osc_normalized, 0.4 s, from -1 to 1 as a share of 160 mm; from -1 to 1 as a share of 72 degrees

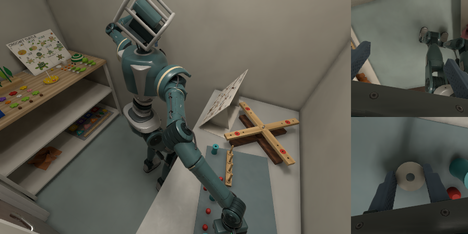R -123 -778 54, -11 -20 -97, -88 47 0, 40. L 284 362 351, 1 1 -100, -1 -100 -1, 110. Base. Camera -358 -762 865, 43 56 -71, 79 -61 0

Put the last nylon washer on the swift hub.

[0.580, 0.264, 0.177, 0.000, 0.000, 0.198, 0.37, 0.000, 0.000, 0.000, 0.000, 0.000, 0.000, -1.00, 0.000, 0.000, 0.000]
